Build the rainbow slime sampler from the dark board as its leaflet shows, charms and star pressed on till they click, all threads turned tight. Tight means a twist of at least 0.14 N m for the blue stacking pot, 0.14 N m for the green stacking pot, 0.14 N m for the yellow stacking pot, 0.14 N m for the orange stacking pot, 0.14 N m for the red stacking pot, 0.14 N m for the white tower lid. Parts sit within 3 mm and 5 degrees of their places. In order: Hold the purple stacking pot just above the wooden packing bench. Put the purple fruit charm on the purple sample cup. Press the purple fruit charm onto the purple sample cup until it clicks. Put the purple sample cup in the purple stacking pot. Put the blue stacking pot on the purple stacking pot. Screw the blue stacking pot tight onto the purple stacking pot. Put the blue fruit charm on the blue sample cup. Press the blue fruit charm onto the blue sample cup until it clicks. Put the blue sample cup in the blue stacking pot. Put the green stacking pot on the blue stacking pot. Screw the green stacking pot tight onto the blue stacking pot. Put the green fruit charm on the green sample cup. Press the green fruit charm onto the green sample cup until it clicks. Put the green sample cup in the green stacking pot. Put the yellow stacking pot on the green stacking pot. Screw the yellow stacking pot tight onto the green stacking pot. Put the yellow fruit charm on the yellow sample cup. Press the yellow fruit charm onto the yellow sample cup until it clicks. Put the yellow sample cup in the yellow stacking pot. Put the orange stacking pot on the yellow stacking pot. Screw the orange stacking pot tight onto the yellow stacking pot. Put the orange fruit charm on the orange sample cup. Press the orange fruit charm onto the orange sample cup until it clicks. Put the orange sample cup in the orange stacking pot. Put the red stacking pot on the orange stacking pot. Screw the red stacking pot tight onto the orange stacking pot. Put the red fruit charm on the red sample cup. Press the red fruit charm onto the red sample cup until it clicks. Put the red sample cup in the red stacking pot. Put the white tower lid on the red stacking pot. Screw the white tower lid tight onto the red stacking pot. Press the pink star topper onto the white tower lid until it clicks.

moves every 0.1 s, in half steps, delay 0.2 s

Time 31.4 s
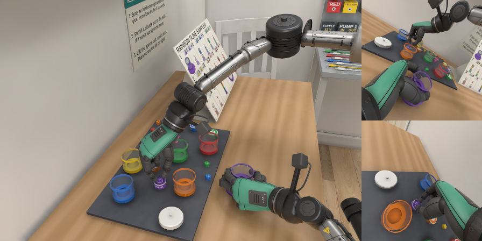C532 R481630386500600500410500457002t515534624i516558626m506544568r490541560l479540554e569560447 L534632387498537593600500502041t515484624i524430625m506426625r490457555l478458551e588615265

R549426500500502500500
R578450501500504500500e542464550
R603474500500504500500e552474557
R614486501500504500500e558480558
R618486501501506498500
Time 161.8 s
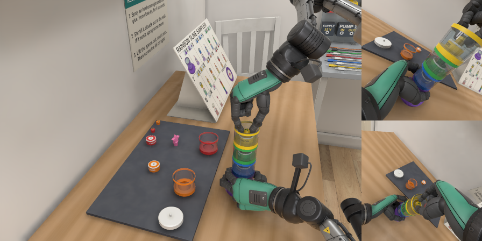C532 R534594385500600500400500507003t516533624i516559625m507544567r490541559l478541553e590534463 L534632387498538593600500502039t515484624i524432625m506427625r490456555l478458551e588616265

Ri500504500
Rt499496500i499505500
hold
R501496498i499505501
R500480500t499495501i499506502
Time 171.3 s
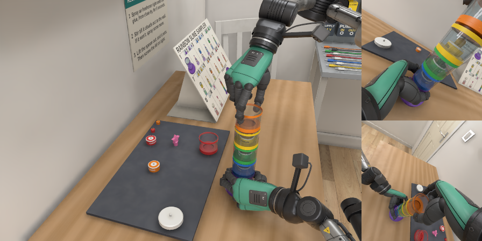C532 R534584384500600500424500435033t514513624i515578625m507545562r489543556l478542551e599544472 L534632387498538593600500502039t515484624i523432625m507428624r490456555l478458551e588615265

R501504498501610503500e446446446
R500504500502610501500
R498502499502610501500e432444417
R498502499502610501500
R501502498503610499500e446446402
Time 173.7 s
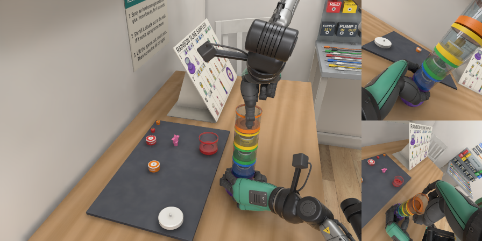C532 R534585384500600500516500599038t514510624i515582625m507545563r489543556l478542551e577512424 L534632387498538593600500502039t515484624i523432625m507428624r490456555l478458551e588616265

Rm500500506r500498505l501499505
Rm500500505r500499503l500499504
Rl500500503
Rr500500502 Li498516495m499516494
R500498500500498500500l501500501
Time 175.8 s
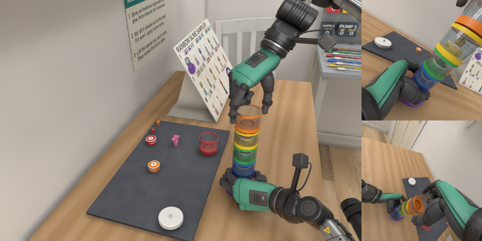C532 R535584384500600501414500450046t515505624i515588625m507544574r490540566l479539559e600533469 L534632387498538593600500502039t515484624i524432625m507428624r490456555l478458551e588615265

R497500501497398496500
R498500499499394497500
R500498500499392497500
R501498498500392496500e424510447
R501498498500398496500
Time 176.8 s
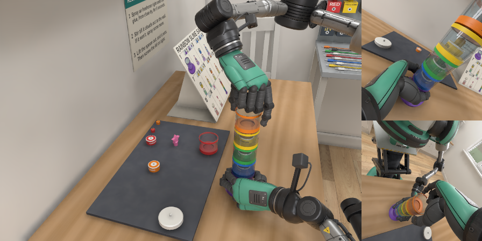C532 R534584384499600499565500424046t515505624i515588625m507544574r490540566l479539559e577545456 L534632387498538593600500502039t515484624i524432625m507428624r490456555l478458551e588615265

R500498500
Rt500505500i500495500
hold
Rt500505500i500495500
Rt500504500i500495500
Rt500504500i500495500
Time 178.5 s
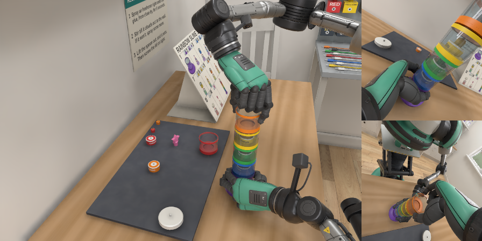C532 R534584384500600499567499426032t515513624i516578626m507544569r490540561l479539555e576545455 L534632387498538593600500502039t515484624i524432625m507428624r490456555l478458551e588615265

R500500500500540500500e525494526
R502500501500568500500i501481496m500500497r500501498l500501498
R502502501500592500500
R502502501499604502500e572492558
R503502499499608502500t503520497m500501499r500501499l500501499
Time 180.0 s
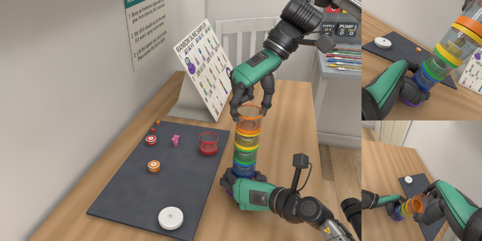C532 R534585384501600499402500481033t515513624i515578625m507545563r490543556l478542551e597531467 L534632387498538593600500502039t515484624i524432625m507428624r490456555l478458551e588615265

R500502500502610501500
R500500500503610499500e445460399
R500500500503610499500
R501502498503608499500e462476405
R501502498503606499500e477476412
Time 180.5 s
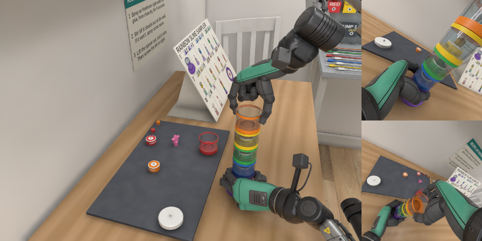C532 R534585384500600499430501571033t515513624i515578625m507545563r490543556l478542551e584517445 L534632387498538593600500502039t515484624i524432625m507428624r490456555l478458551e588615265

R501500498501594498500e490474421
R500500500501578498500
R500500500501546498500t507520497
R500500500501518498500
Rt511520497
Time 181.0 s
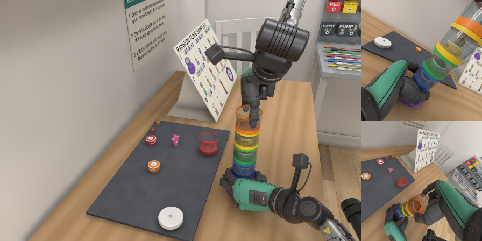C532 R534585384500600500508500600032t511514624i516578625m507545563r490543556l478542551e578512425 L534632387498537593600500502039t515484624i524432625m507428624r490456555l478458551e588615265

hold
Rt510515499i500485498
Rt503505500i499495500
Rt500499500i500501500
Rt500499500i500501500 Lt503464490i498515496m498516494
Rt501498500i500501500
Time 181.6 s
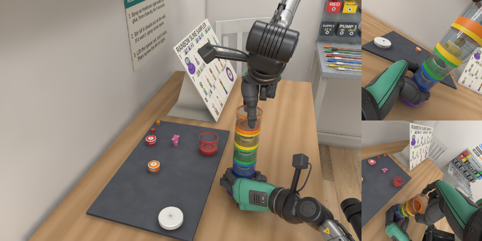C532 R534585384501600501515499599033t509514624i517578626m507545563r490543556l478542551e577512424 L534632387499538593600500501039t515484624i524432625m507428624r490456555l478458551e588615265

Rt501498500i500502500
Rt501495500i499505500m500500502r500499501l500499501
Rt503493500i499508499m500499505r501497503
Rt504495500i498506499m500500506r500498506l501498505
Ri499503500m500500506l501499504
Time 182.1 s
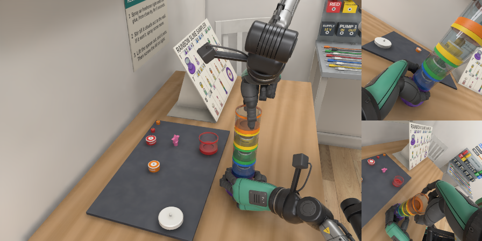C532 R534585384501600501516499599039t510510624i517583626m507545564r490542556l478542551e577512424 L534632387498537593600500502039t515484624i524432625m506427624r490456555l478458551e588616265

Rt502499500i499500500m500500505r500500503
Rm500499504r500500502l500500502
Rt501500500r500500502
Rr500500502l500500502
Rr500500502l500500502
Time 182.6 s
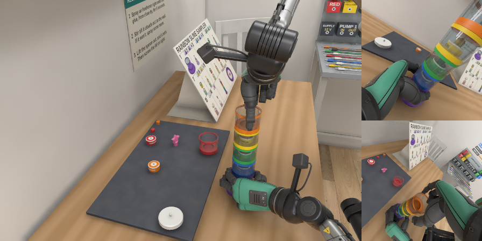C532 R534585384501600501516499599046t514505624i515588625m507544573r490540563l478540556e577512424 L534632387498538593600500502039t515484624i524432625m506427624r490456555l478458551e588616265

R500498500r500500502
R500496500r500500502
R502482501m499500501l501500501e510488498
R502466501
R500458500
R501462498
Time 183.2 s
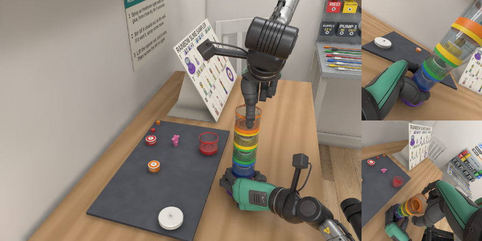C532 R534584384501600501516499599046t515505624i515588625m506543574r490540566l478540559e578512424 L534632387498538593600500502039t515484624i524432625m506427624r490456555l478458551e588616265

R500476500
hold
hold
hold
R491496513499494502500t501507500i500493500 Lt502465490
R478494531499486502500t501512500i500487500
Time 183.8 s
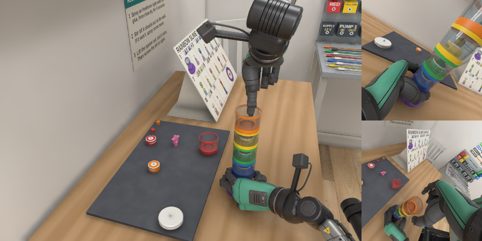C532 R534576384501600501516499599046t515505624i515588625m506543574r490540566l479540559e580509424 L534632387498538593600500502039t515484624i524432625m506427624r490456555l478458551e588615265

R457494559497474501500t500513500i500487500
R440500580498464499500t500511500i500488500
R431514593500460500500t500509500i500489500e514516561
R428528596502458501500t500508500i500496500e515520559
R428538596501456503500t500507500i500496500
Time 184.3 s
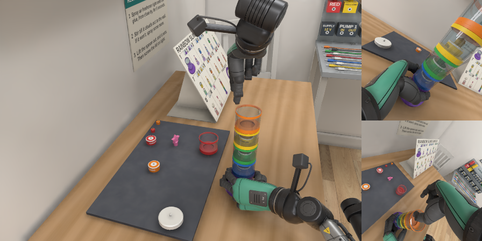C532 R526576395500600499499501600025t515519624i515573625m506543574r490540566l479540559e582511432 L534632387498537593600500502039t515484624i524432625m506427624r490456555l478458551e588615265

R429546594499456502500t500499500i500497500e506552570
R431548593499458502500t501505499i501490498m500500498r500500498l500500499e503568575
R431550593501460503500t500503500i500498500m501500500r500500499l500499500e504572569
R429548594501458503500t500505499i500497499m501500500e507574562
R430550592501458503500t499499501i499503501m500500501r500500501e512560548
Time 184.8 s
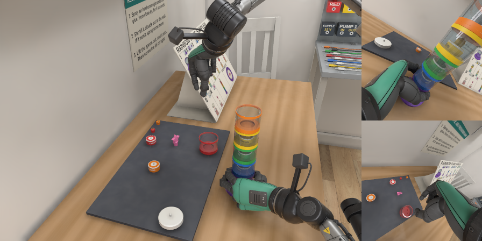C532 R507586420501600499462501592013t515526624i516564625m506543574r490540566l479540559e583522449 L534632387498538593600500502039t515484624i524432625m506427624r490456555l478458551e588616265

R430550595501458503500t500501500i500498500
R429550594501458503500t501508498i501492498m500500498r500501498l500501498
R430550595501458503500t500500501i500501500m500501500r500501500l500501500
R432550591499460502500t499497501r500500501l500500501 Lt501465490i498516495
R440554580498464504500
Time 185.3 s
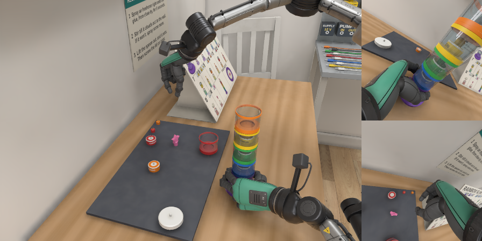C532 R491597442501600500433501574008t515530624i516562625m506543574r490540566l479539559e584537460 L534632387498538593600500502039t515484624i524432625m506427624r490456555l478458551e588615265

R450562565500470504500i499502501m500500501
R470574539501482503500e480538490
R486580515e483532489
R496572503e488524492
R498556499
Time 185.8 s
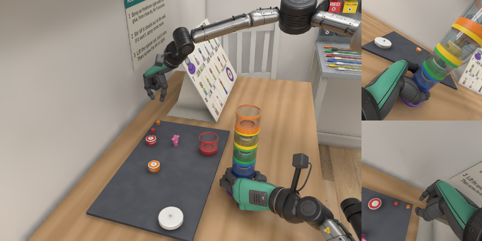C532 R475615463501600499413501549011t515529624i515565626m506544574r490540566l478539560e580548460 L534632387498538593600500502039t515484624i524432625m506427624r490456555l478458551e588615265

R500532500
hold
R501500498
hold
R500502500
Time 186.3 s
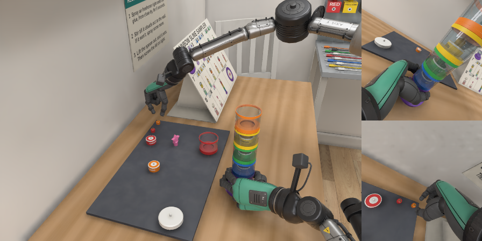C532 R475627463501600500413501549011t515529624i515565626m506544574r490540566l478539560e578553458 L534632387498538593600500502039t515484624i524432625m506427624r490456555l478458551e588615265

R499518502501500503500
R497536501
R497544501e495532497
R498538499
R502522501
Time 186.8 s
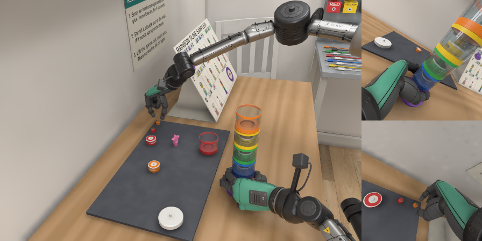C532 R474632463499600500413500549011t515529624i515565626m506544574r490540566l478539560e577555458 L534632387498538593600500502039t515484624i524432625m506427624r490456555l478458551e588615265

hold
hold
R500500500
Rt500504500i500496500
R500498500t500506500i501494500
R500496500i501493500
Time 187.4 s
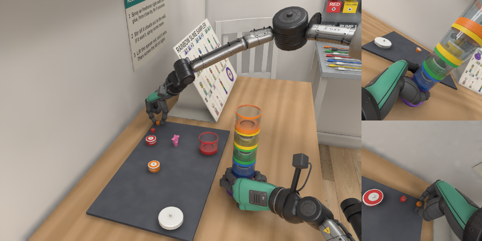C532 R474636463499600500413500549011t515529624i515565626m506544574r490540566l478539560e577559458 L534632387498538593600500502039t515484624i524432625m506427624r490456555l478458551e588616265

Rt500505500i501493500
Rt501503499i501496499m500500499
Rt501506498i501493497m500500497r500500497l501500498
Rt501507498i501494497
Rt501509498i501492498m500500497r500500497l501500497
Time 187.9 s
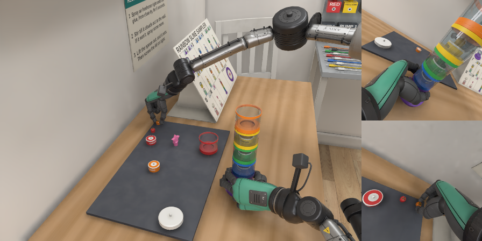C532 R474636463499600500413499549004t515532625i516559627m506544574r490540566l478539560e577558458 L534632387498538593600500502039t515484624i524432625m506427624r490456555l478458551e588616265

Rm500500497r500500497
Rm500500497r500500497l500500498
hold
Rm500500497r500501498l500501498
hold
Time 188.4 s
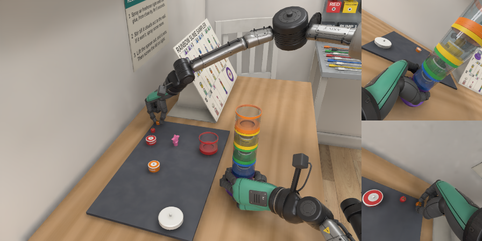C532 R474636463499600500413499549003t515533625i516558626m507544569r490540562l479539556e577558458 L534632387498538593600500502039t515484624i524432625m506427624r490456555l478458551e588616265

R501496498
R500482496
R500466487
R502462461
R503468430
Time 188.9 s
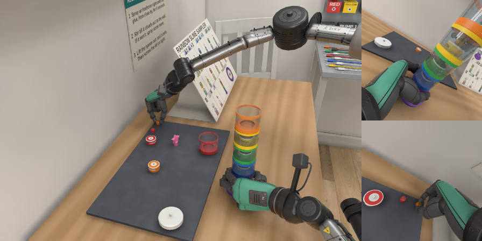C532 R474634463499600500413500549003t515533625i516558626m507544567r490541560l479540554e577558458 L534632387498538593600500502039t515484624i524432625m506427624r490456555l478458551e588616265

R503474408
R503478399e484476479
R503486394e478478471
R503492394e474486467
R504500393e471496463
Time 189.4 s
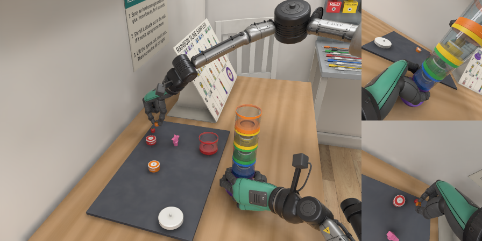C532 R475627445499600500413499549003t515533625i516558626m507544566r490541560l479540554e576553456 L534632387498538593600500502039t515484624i524432625m506427624r490456555l478458551e588616265

R503498394e471492459
R503498394
R504498402 Lt500465490m500516495
R502498423
R501498449
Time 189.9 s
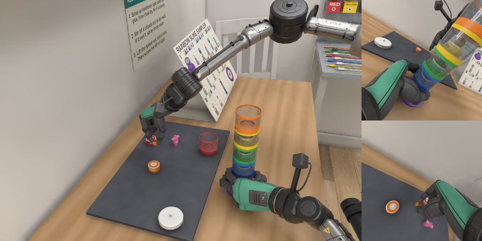C532 R476626417499600500413500549003t515533625i516558626m507544566r490541560l479540554e569550446 L534632387498538593600500502039t515484624i524432625m506427624r490456555l478458551e588615265

R500500473
R500500487
hold
R501498498
hold
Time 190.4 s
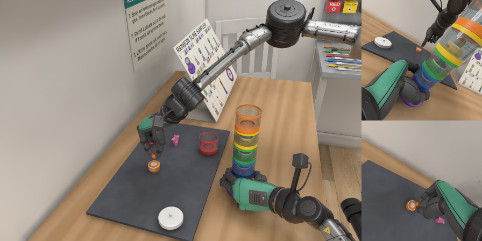C532 R476625405500600500413500549003t515533625i516558626m507544566r490541560l479540554e566550440 L534632387498538593600500502039t515484624i524432625m507427625r490456555l478458551e588615265

hold
R497510496
R495522493503500499500
R496522494e492506485
R498514499e497500492
R499508502
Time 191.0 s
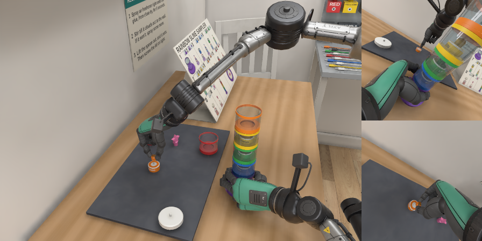C532 R476627404500600500413500549003t515533625i516558626m507544566r490541560l479540554e565552439 L534632387498538593600500502039t515484624i524432625m507427625r490456555l478458551e588615265

R500508504
R501508503
R499506502
R499506502
hold
